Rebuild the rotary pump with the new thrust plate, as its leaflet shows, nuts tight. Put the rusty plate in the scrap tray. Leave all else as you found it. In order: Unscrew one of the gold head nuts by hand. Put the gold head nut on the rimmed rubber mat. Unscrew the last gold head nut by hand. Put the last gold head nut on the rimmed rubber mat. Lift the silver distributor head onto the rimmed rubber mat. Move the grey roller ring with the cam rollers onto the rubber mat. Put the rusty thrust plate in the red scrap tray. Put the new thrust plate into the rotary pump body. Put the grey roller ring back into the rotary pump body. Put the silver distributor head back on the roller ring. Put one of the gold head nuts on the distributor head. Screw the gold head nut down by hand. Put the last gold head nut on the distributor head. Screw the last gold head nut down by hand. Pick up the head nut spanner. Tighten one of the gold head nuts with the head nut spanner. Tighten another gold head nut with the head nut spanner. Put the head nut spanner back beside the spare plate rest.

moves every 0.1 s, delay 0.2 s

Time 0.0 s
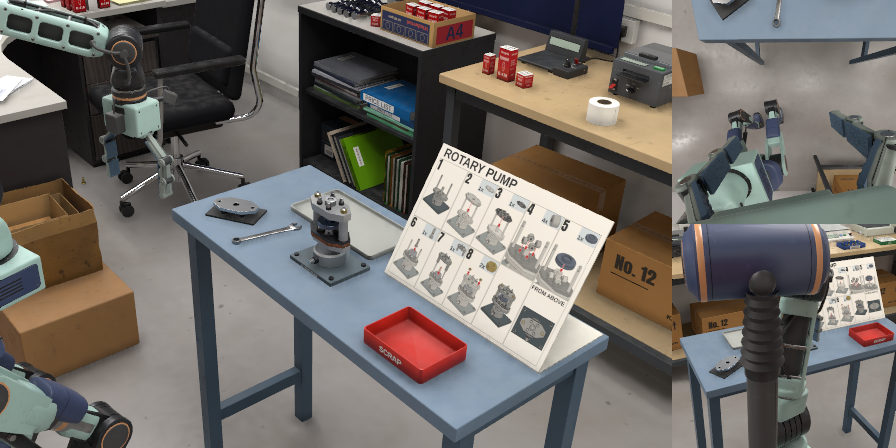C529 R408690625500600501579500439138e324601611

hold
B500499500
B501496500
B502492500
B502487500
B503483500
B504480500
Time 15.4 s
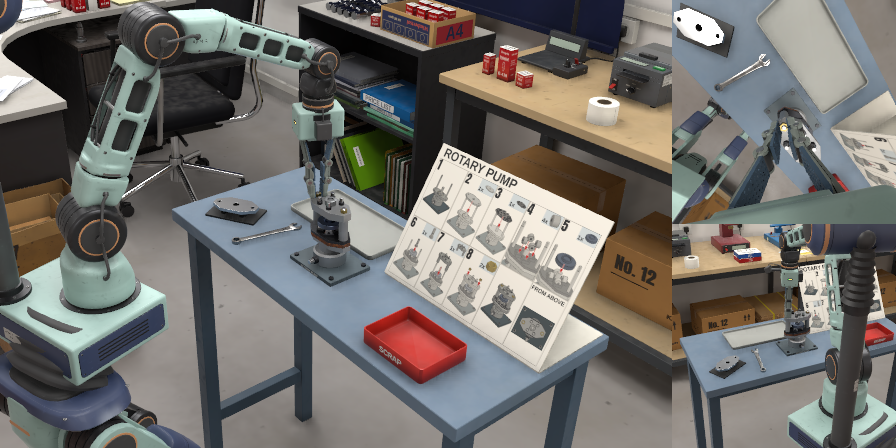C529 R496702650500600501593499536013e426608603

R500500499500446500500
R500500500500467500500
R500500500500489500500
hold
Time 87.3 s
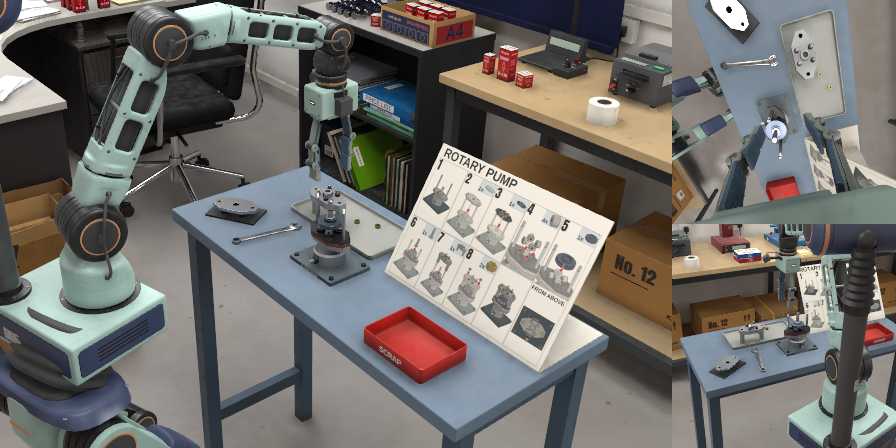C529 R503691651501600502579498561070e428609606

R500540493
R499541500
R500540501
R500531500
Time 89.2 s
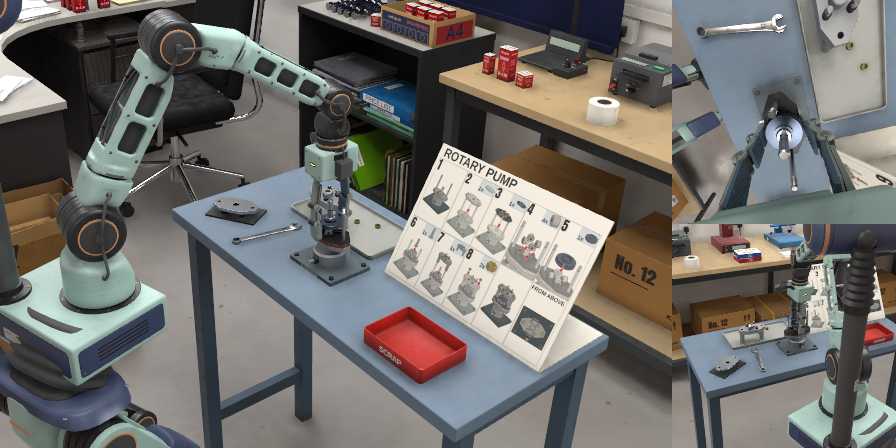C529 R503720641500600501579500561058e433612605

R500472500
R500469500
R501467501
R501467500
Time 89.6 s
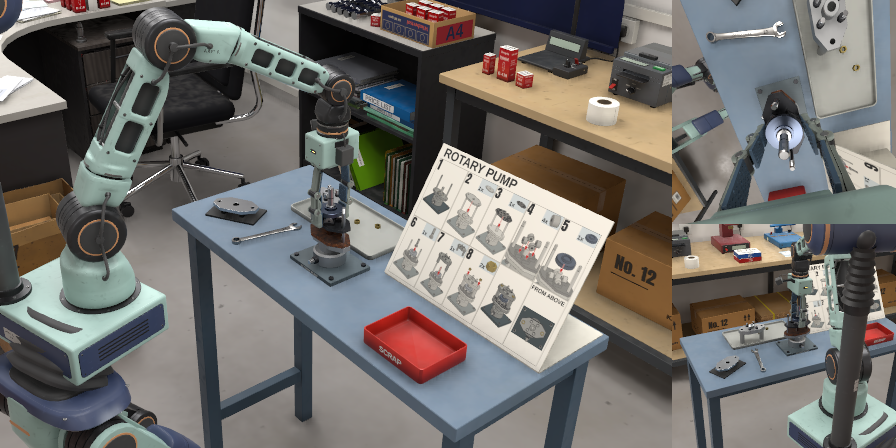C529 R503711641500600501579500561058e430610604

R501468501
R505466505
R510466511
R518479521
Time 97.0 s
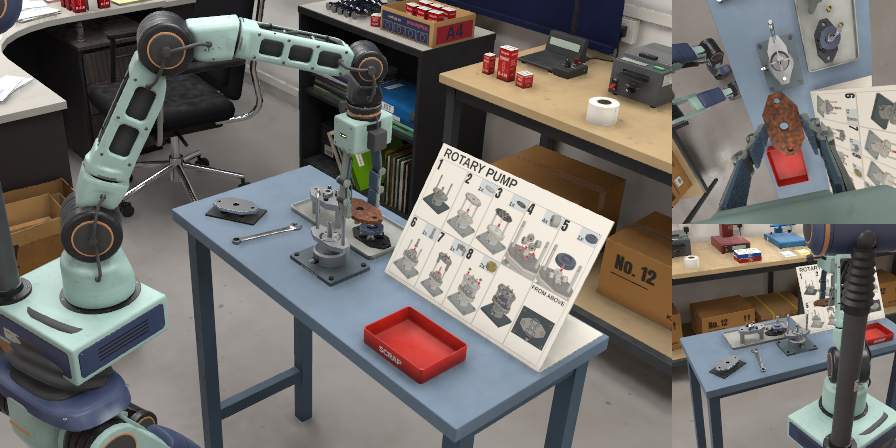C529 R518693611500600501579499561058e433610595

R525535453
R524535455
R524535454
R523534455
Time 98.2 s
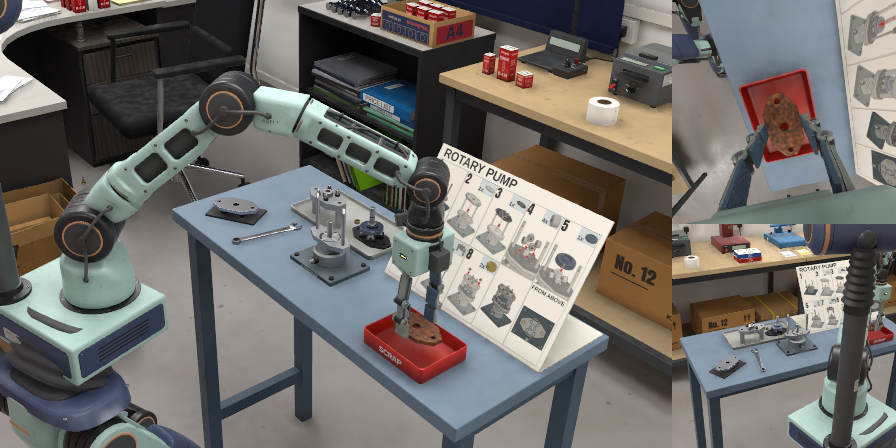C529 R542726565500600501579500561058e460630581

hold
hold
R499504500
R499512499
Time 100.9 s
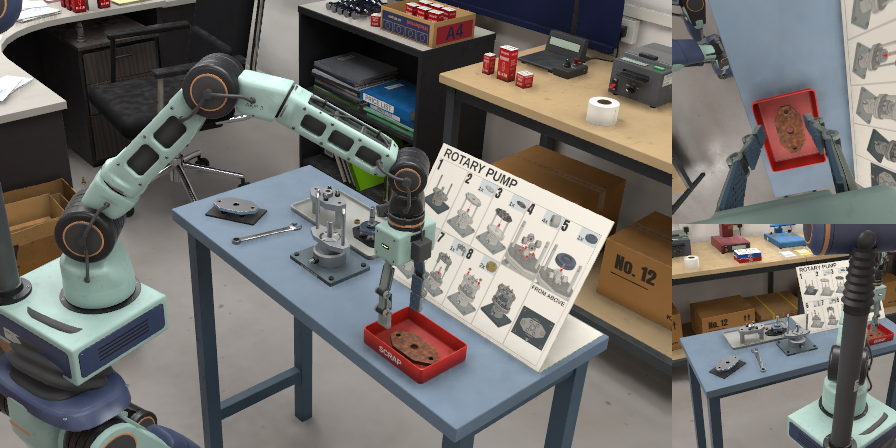C529 R533723573501600501576498564072e454623583

R446503544500494501500
R446502545500493501500
R447502544500493501500
R448502544500494501500
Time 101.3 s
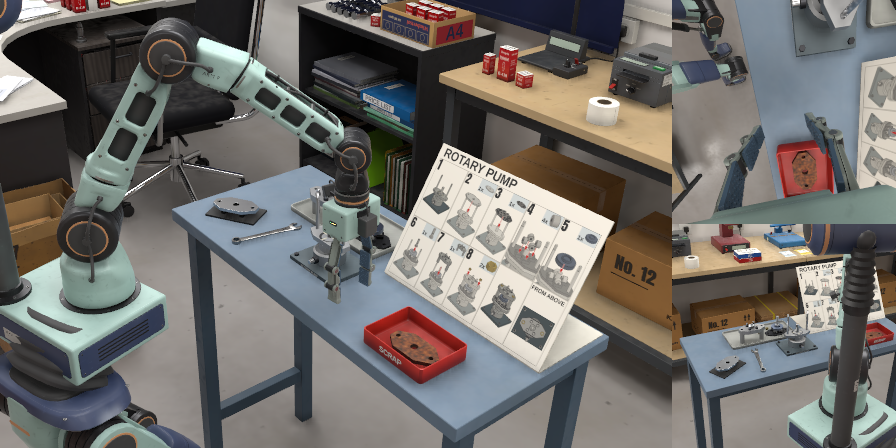C529 R509724593501600501570499571073e435611589

R448502546500494501500
R452502548500494501500
R455503552500493502500
R461503557501493501500
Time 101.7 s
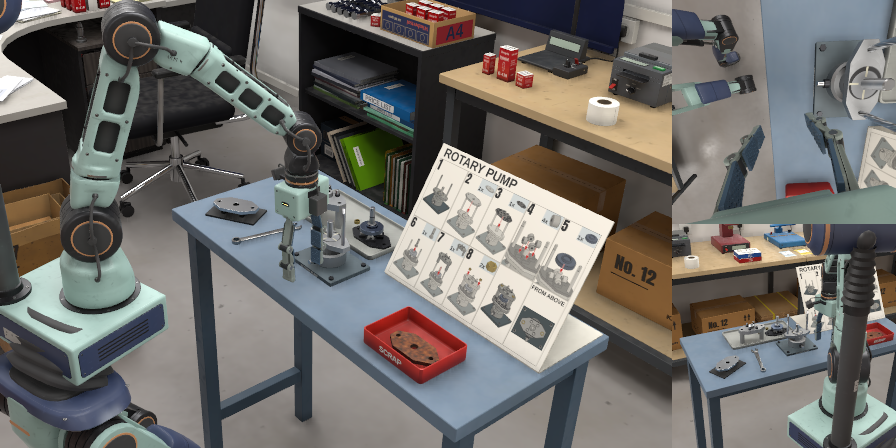C529 R487725613502600500563499578073e419604593

R467503560501494501500
R470503562501494501500
R473503563501493501500
R473502564501493501500
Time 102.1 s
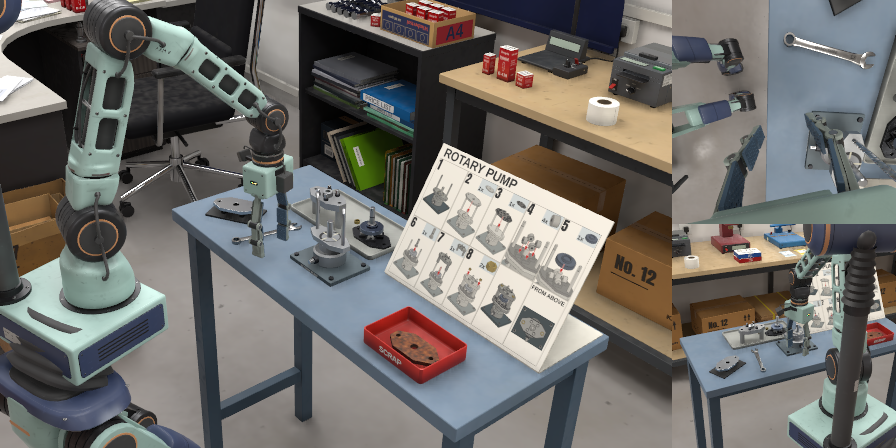C529 R471726639501600500555499584073e413603597

R473502565500494501500
R474503564501494500500
R474503564501493500500
R475503561501494500500
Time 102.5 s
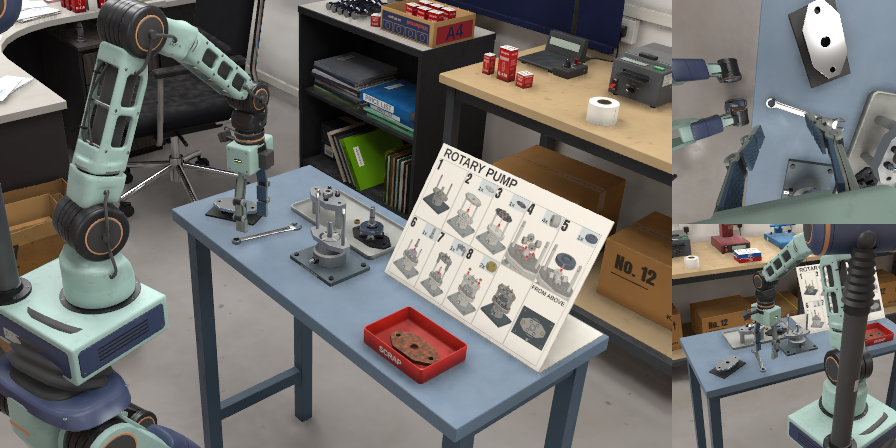C529 R459727667500600500546500589073e417606607

R477503558501494500500
R483502542
R489501525502498500500
R496500511
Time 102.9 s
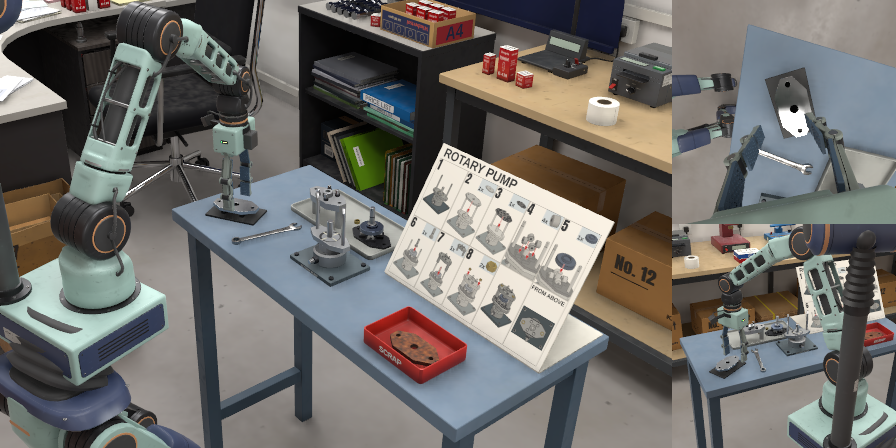C529 R449729693501600500538500593073e421613622

R499500503
hold
hold
hold
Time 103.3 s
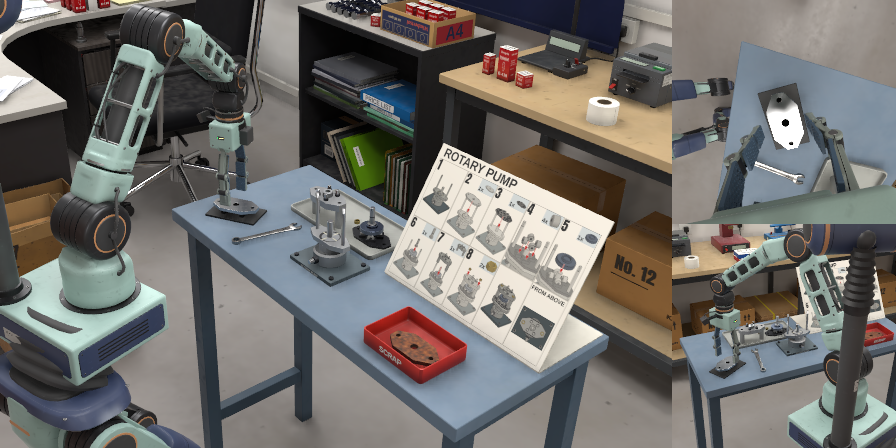C529 R447729697501600501537499593073e422615625

hold
hold
R502507500e500503505
R504514500499500501500e502506509
R503515501e504506508
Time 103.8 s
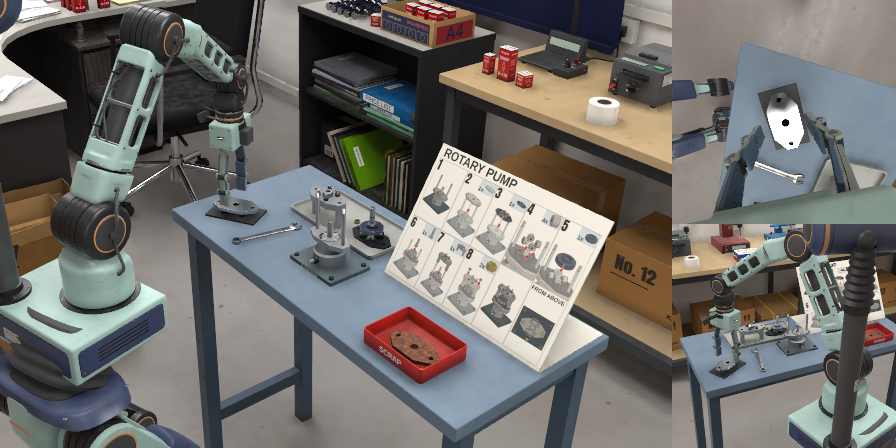C529 R447729697501600501537499593073e422614625

R501511500500500500500
R500505500
R500502500
hold
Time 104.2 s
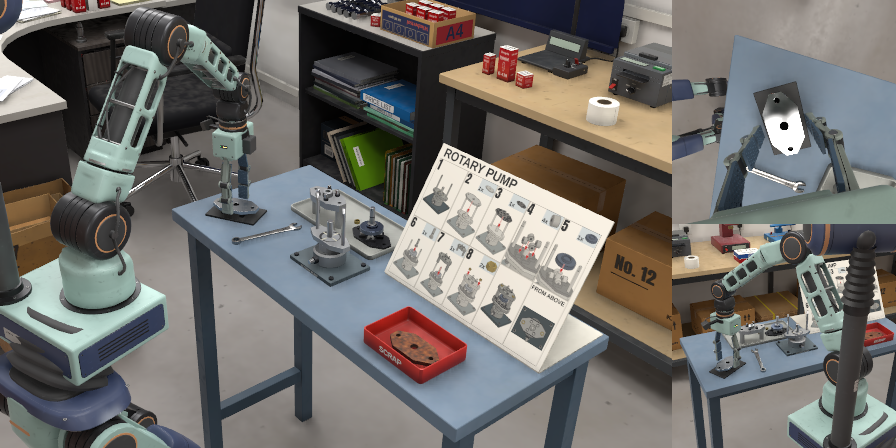C529 R448735697500600501537500593073e423617628

R500500499500500500473
hold
R500500500
hold
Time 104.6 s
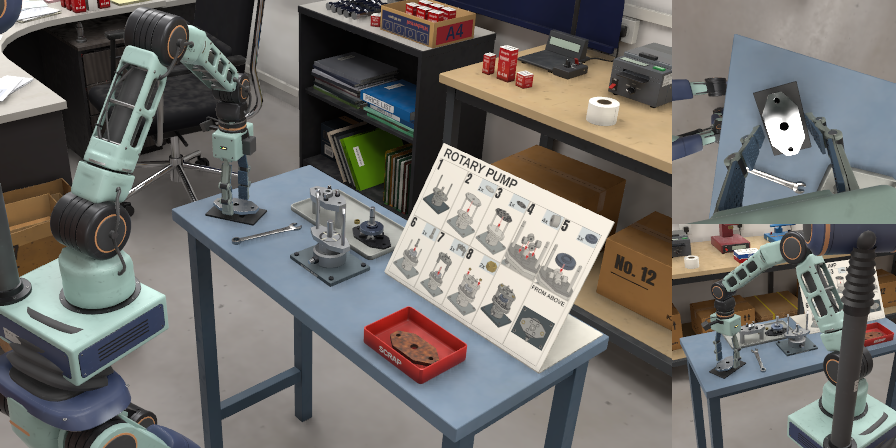C529 R448735697500600501537499593069e423617628

hold
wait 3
R500494500
R501486499
R506471495500502500500
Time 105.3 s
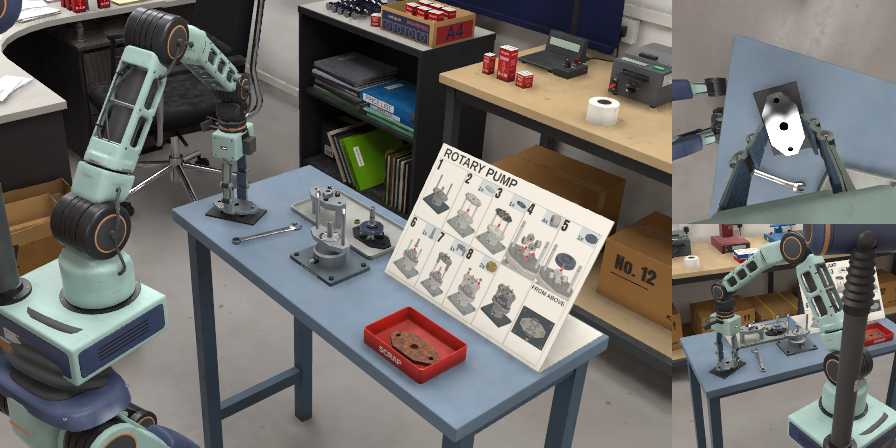C529 R448735697500600501537499593058e423617628

R513458488500504500500
R524455478500507500500
R532460470500509500500
R536463466500510500500
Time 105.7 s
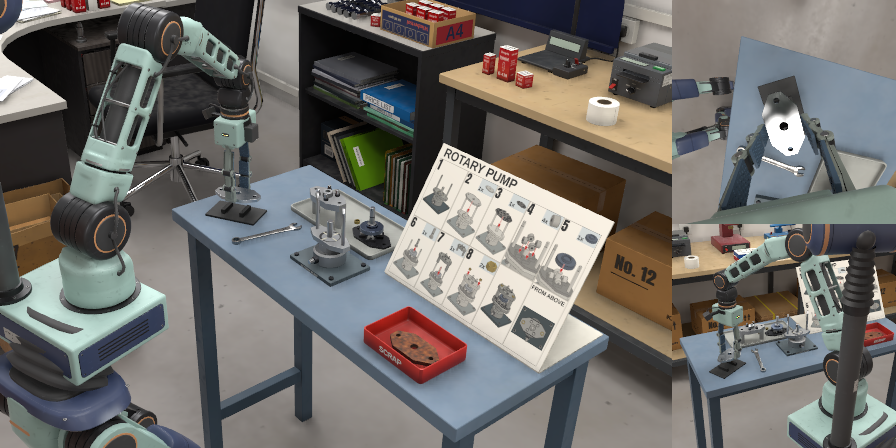C529 R451723695500600501540499592058e421613622

R536463465500510500500
R536463465499510500500
R536463466499511500500
R536464466499511500500
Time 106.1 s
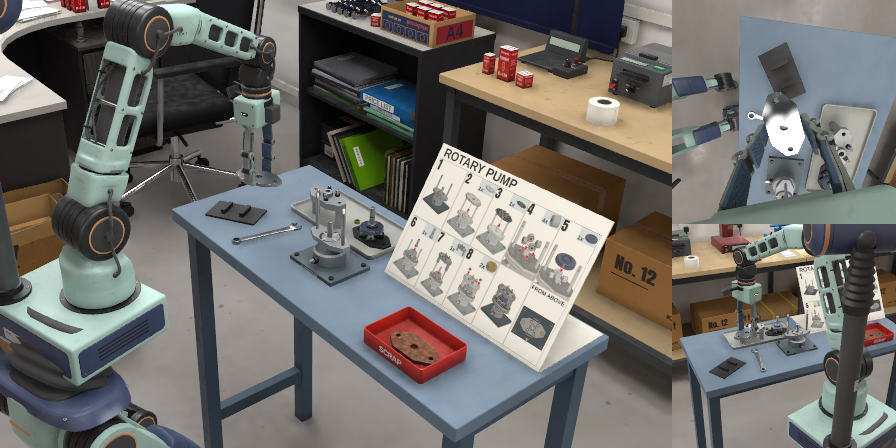C529 R465706680500600501553499585058e418608611

R537466465500510500500
R539478463500511500500
R540492461499512499500
R537510464499511499500
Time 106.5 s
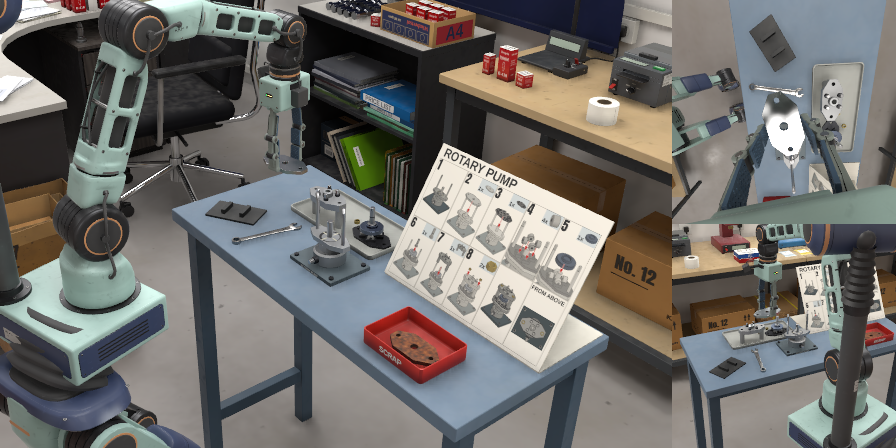C529 R481691665499600501565499576058e418606605

R532522469500510500500
R522521478500507500500
R512512488
R504504495
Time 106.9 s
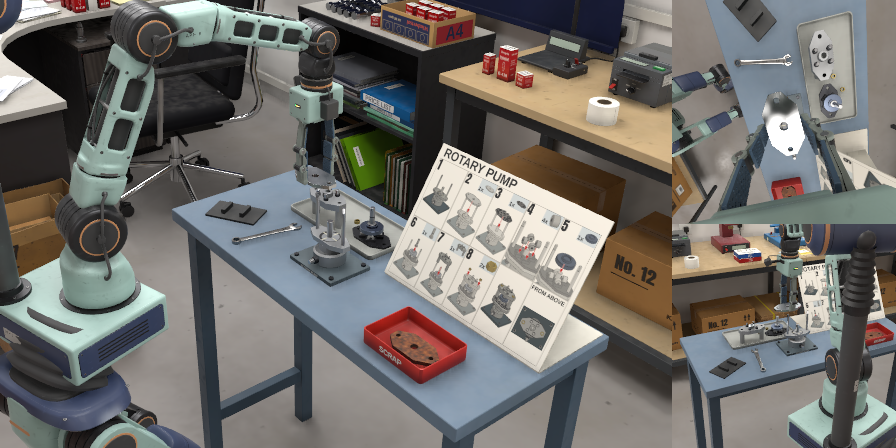C529 R497694649500600501577500563058e424607603

hold
hold
hold
hold
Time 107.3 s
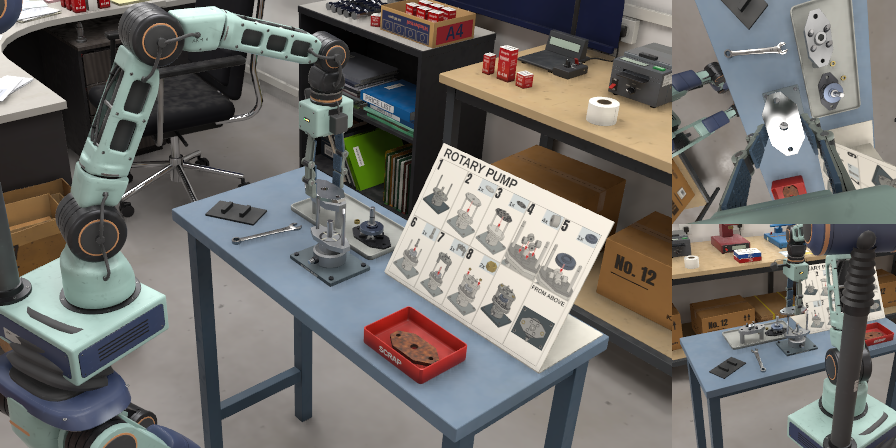C529 R500697645500600501579499561058e425608603

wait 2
R503500497
R506500493
R508502490500501500500
R507503490
R504505494
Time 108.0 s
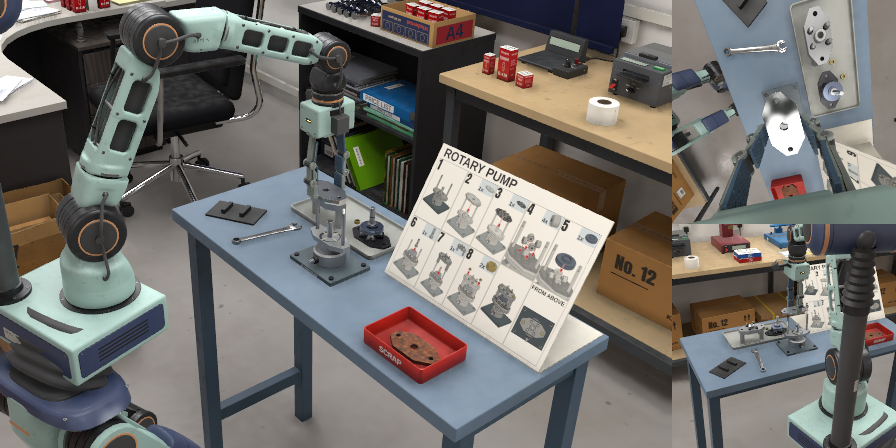C529 R501697644500600501579499562058e426608603

R501506498
R500505500
R499504500
R499502500
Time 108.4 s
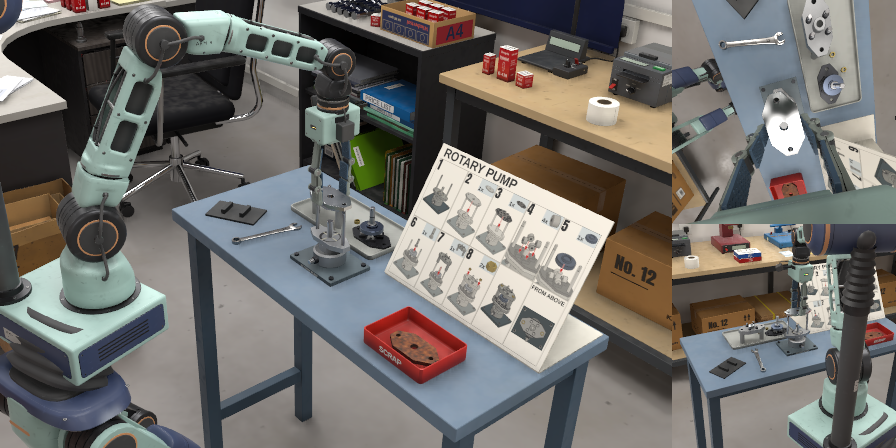C529 R503700641500600501579499561058e427609602

hold
hold
R500508500
R500517500
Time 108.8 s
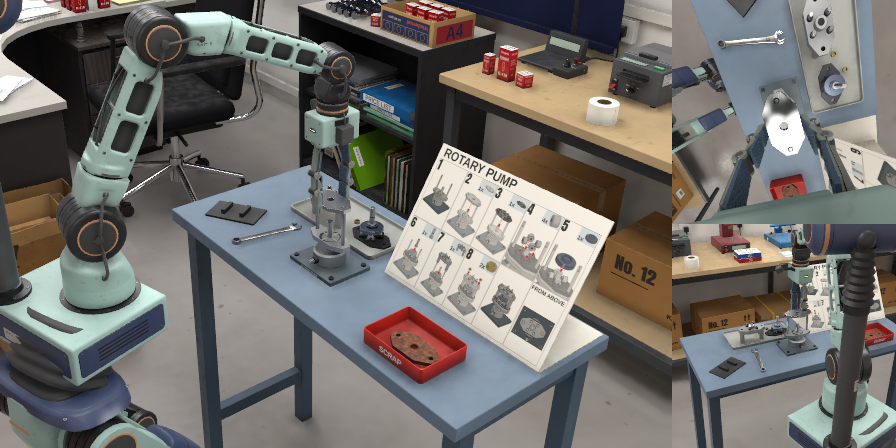C529 R503701641500600501579499561058e427609602

R500525500
R500527500
R499529500
R499528500
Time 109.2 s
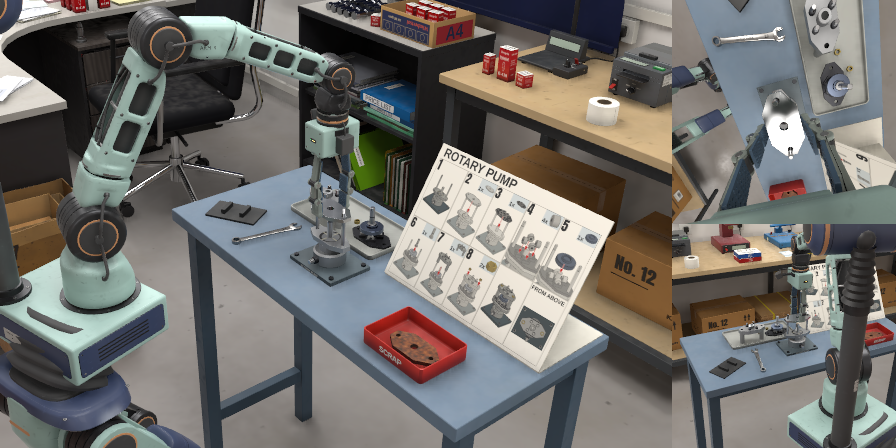C529 R503708641500600501579500561058e429610603

R500521500
R499514500
R499505500
hold
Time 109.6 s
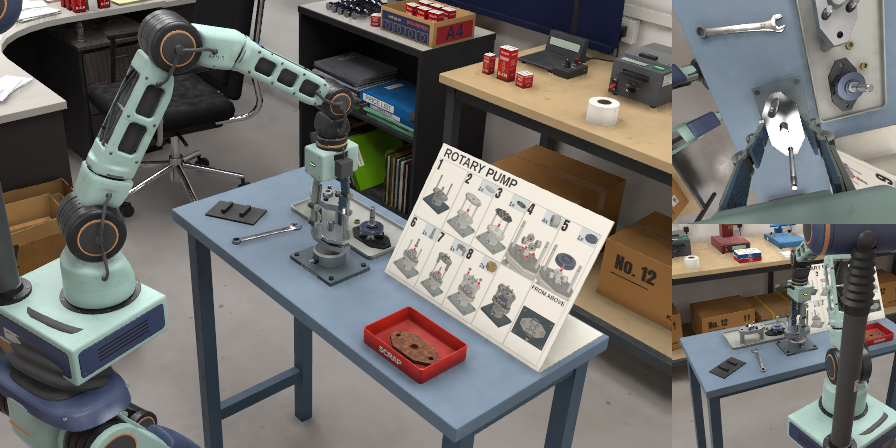C529 R503720641500600501579500561058e433612605

hold
R500501500500500500515
hold
hold
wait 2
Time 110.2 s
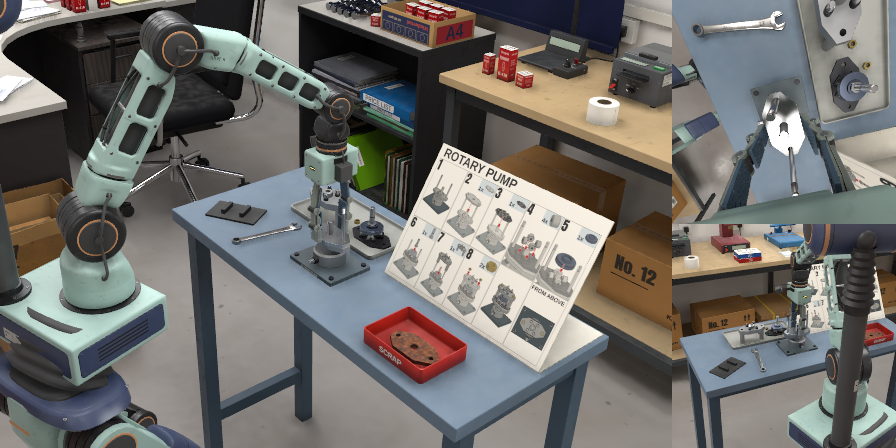C529 R503722641500600501579499561058e433612605

hold
hold
R500500500
hold
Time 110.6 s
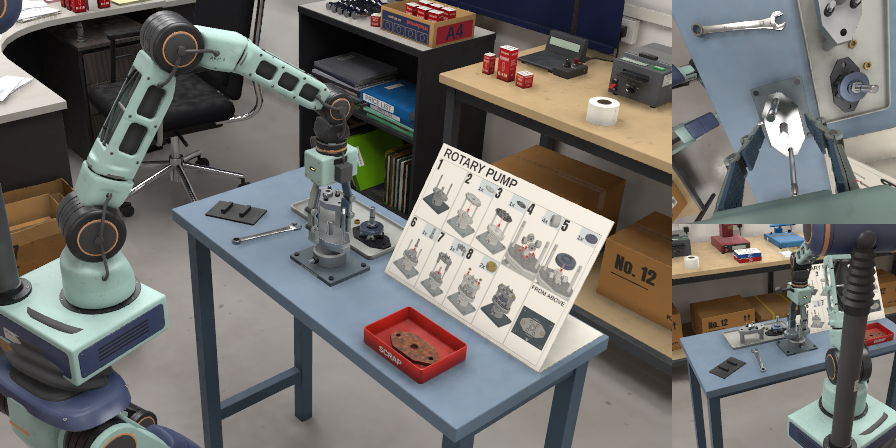C529 R503722641500600501579499561073e434612605

hold
R500494500
R500486500
R500472500
R501461500
R500454500
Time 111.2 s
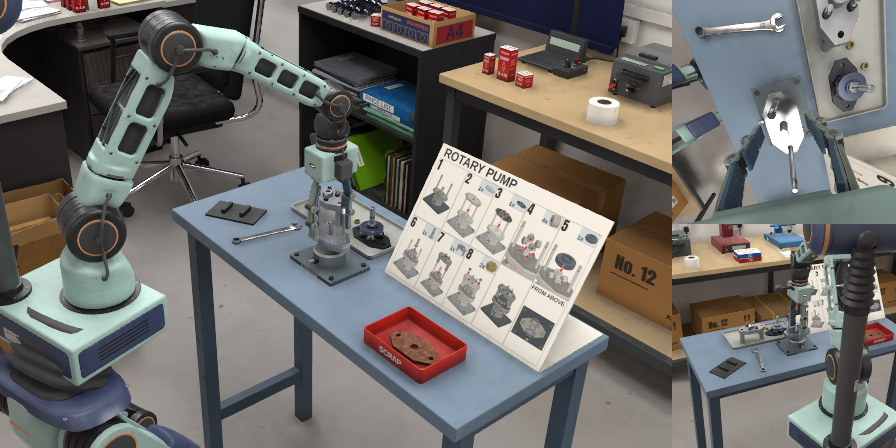C529 R503719641500600501579499561073e432612605

R502452502
R511459512
R522473524500500501497
R531492535
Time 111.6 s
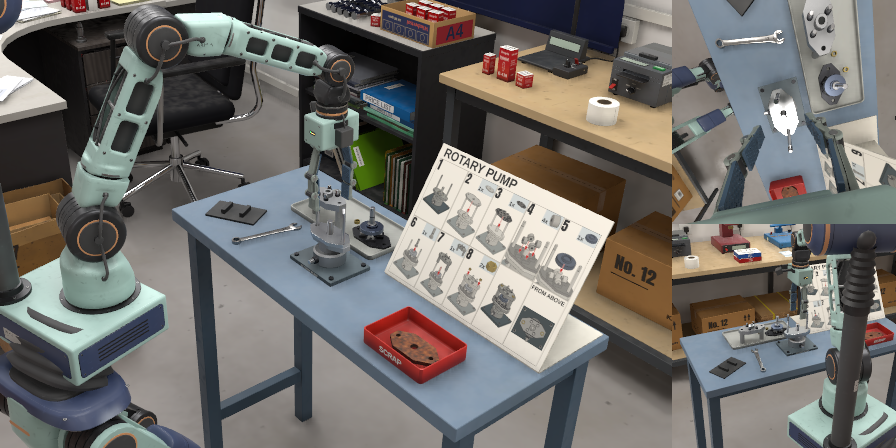C529 R503700641501600501579499561073e427609602

R535508540
R533524538
R530534534
R523540527
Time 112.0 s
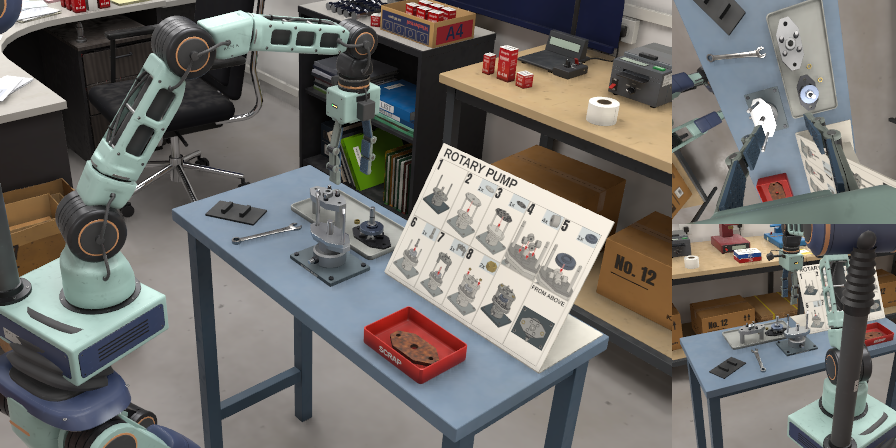C529 R515694655499600501579500561070e440617611

R516540519
R510530511
R506519506
R503509503
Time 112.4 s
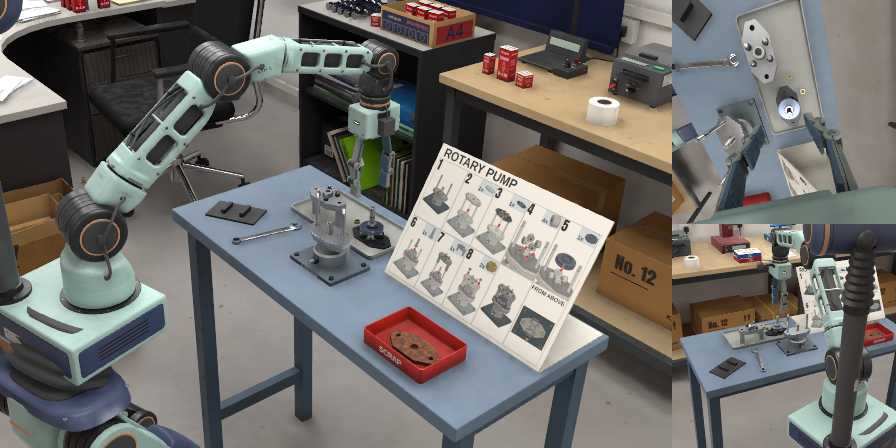C529 R526709666499600500579501561070e452631620

hold
hold
hold
hold
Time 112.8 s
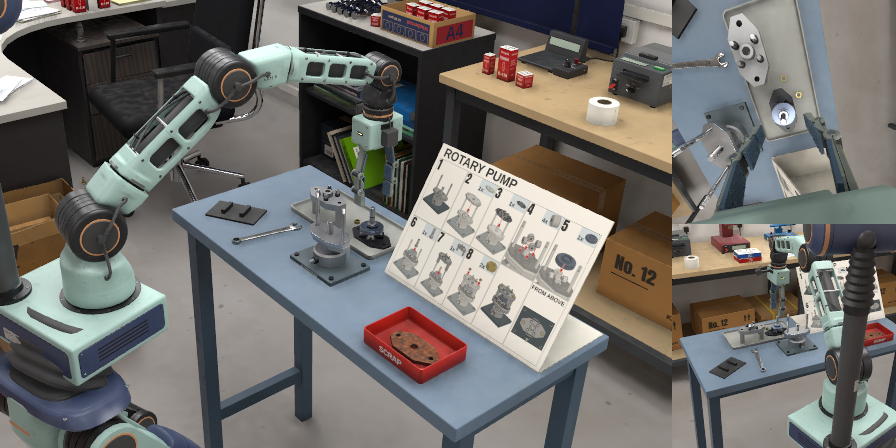C529 R527714668500600501579500561070e454633621

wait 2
R499508500500499500500
R499517499
R500528499
R500534499
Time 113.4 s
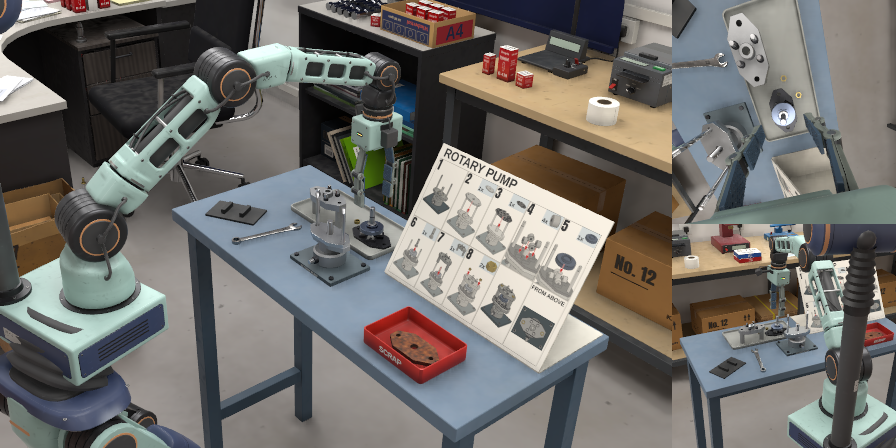C529 R527715668500600501579499561070e454633621

R499538500
R500536500
R500527500
R500518500
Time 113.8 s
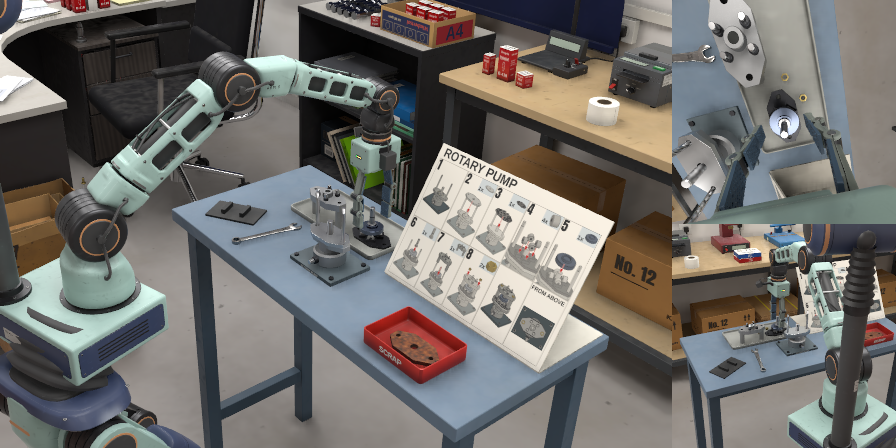C529 R527729667500600501579500562070e456636622

R500508500500500499500
hold
hold
hold
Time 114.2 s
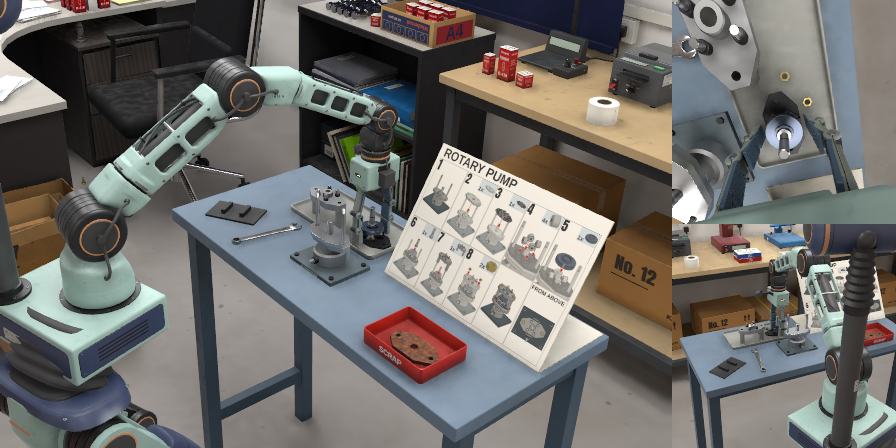C529 R527738667500600501579500562070e457639623

R500500500500500500476
hold
hold
hold
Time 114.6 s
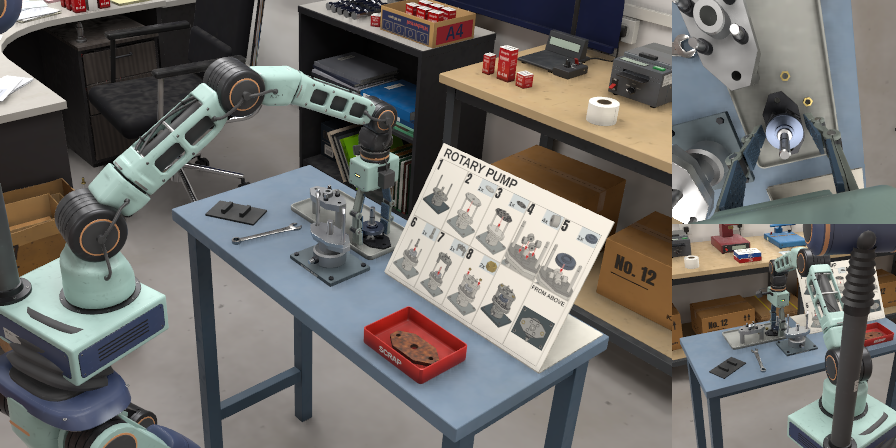C529 R527738667500600501579499562067e457638623

hold
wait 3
R500494500
R499487500
R500472500
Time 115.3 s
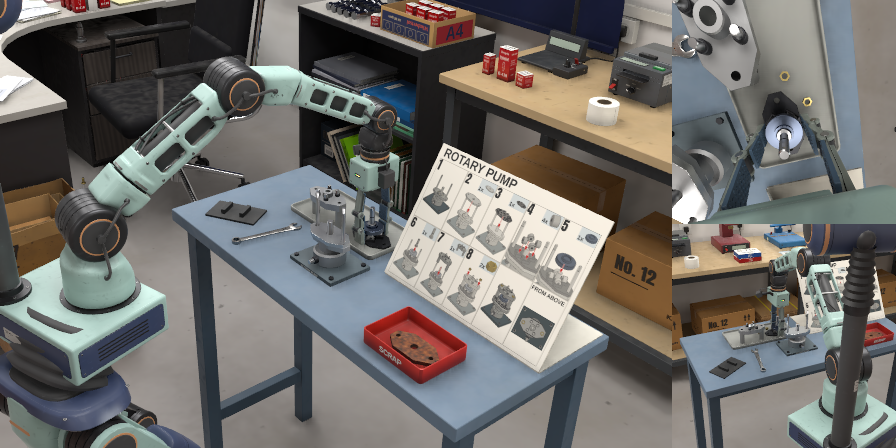C529 R527738667501600501579499562058e457638623

R498460498
R496453495
R494454492
R492455489
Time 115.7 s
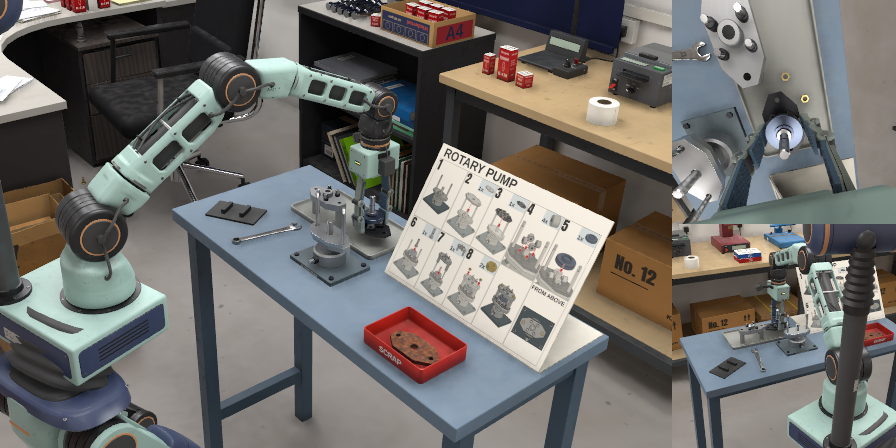C529 R527728667500600500579500562058e455635621

R490456487
R489457486
R488459486
R485464482
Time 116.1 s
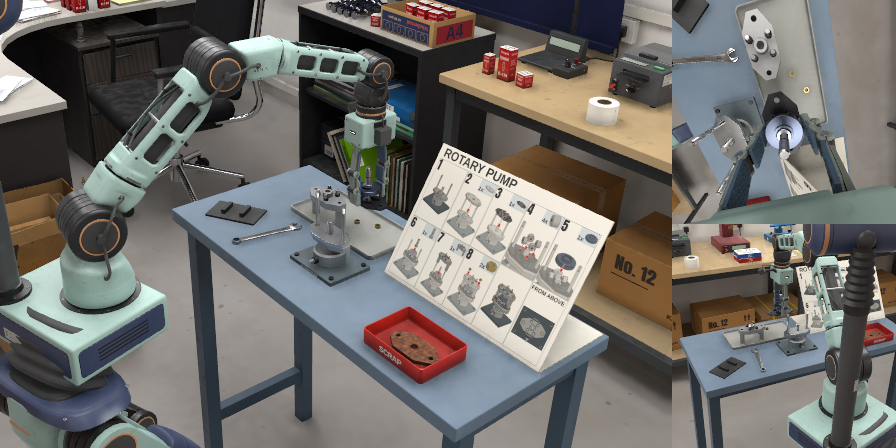C529 R523709662500600501579499562058e449626617

R481472478
R478490474
R478505473
R484509479
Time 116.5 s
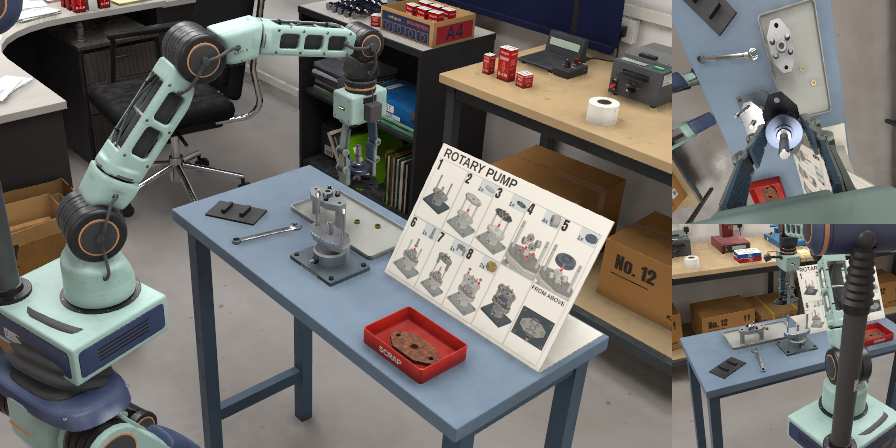C529 R516694655501600501579499562058e440617610

R490505487
R495502495
hold
hold
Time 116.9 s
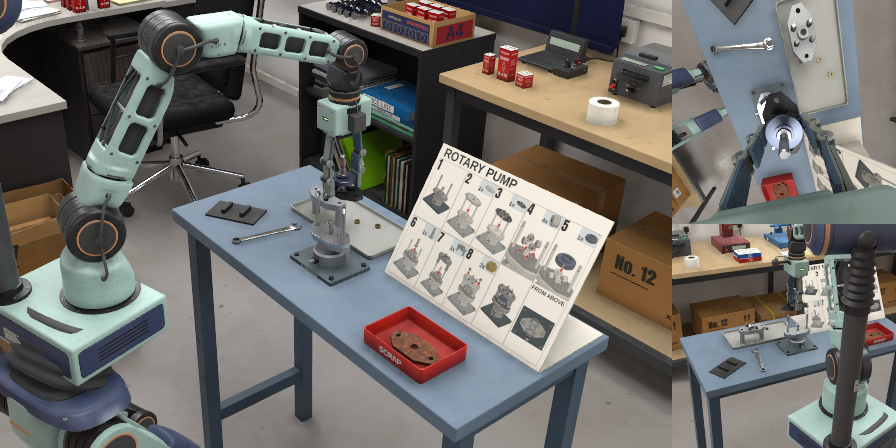C529 R509697646500600501579499562058e433612605

R500498500
hold
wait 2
R495498495
R491498491
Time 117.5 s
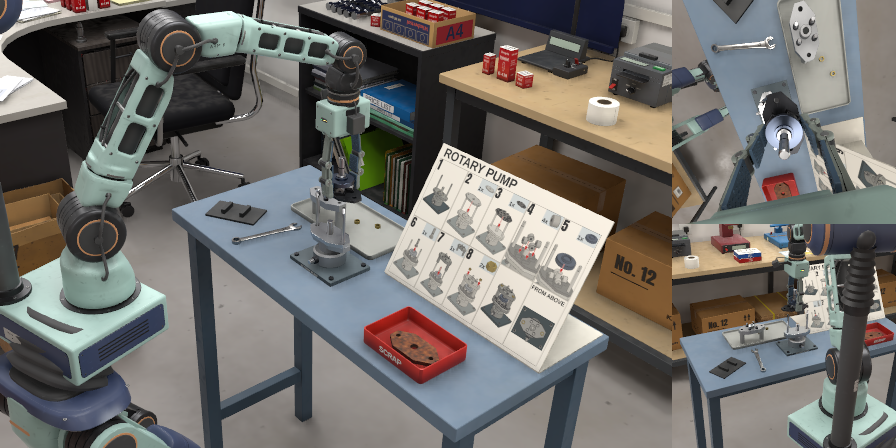C529 R508698646500600501579499562058e432611605

R488499489
R487501489
R491503493
R498504498
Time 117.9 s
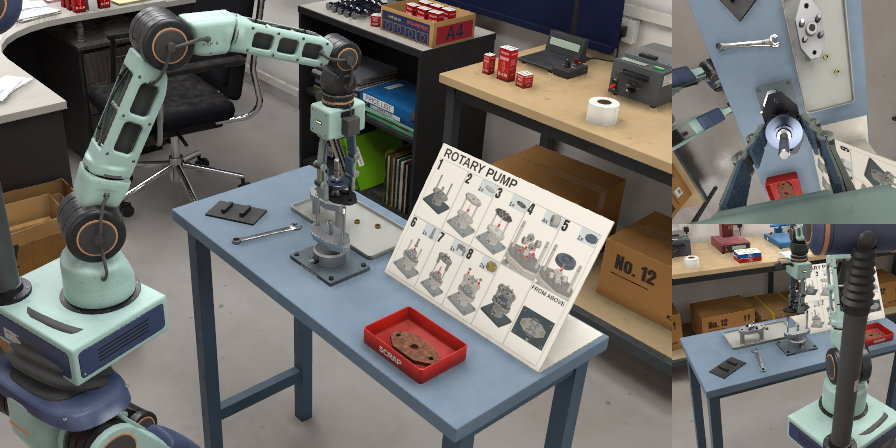C529 R505698643500600501579499562058e429609602

R500505500
R500504500
hold
hold
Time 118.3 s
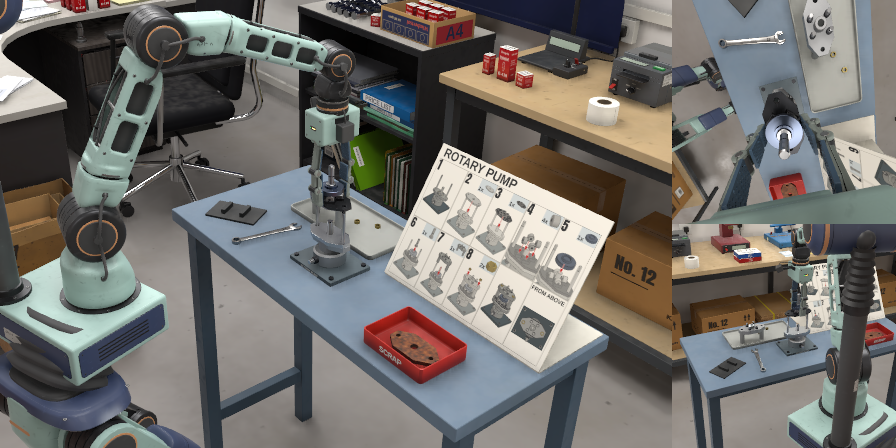C529 R503700641500600501579500562058e428609602

hold
R499506500
R499514500
R499521499
